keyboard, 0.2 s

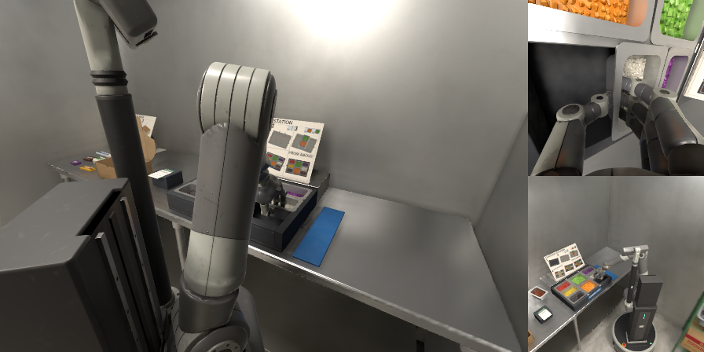R 45 490 810, 26 85 45, 42 -52 74, 0, tips 0 -12 175, 30 10 177, 0 9 177, -30 9 178. Base. Camera 572, 0 40 92, 100 -1 0

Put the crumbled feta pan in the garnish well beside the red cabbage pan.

> f1 thumb 0 -19 11 index 0 11 5 middle 0 10 5 ring 0 11 5
